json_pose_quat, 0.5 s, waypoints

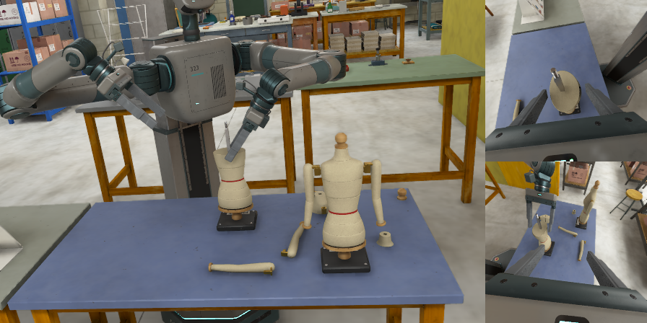R 453 -408 430, 43 51 -74, 77 -64 0, 108. L 463 -171 257, -42 -41 -81, -70 71 0, 97. Base. Camera 1615 -989 759, -75 56 -36, 62 77 -10
{"right": {"position": [0.453, -0.408, 0.430], "rotation": [0.153, -0.846, -0.395, -0.325], "gripper": 0.108}, "left": {"position": [0.463, -0.171, 0.257], "rotation": [0.286, 0.361, -0.880, 0.117], "gripper": 0.097}, "base": [0.000, 0.000, 0.000]}

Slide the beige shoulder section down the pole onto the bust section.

{"right": {"rotation": [0.152, -0.845, -0.396, -0.326]}, "left": {"position": [0.513, -0.085, 0.264], "rotation": [0.263, 0.502, -0.808, 0.162]}}
